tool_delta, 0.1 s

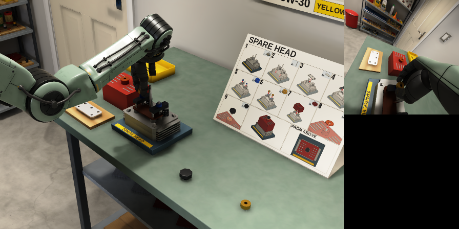R -94 640 1179, 0 100 0, -26 0 97, 16, tips 20 39 148, 31 73 149, 8 75 149, -13 51 68. Base. Camera 785, 0 53 85, 100 0 0

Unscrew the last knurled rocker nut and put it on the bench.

R499500497500500499485t501521493i498488496m499490496r499501500 B500500500
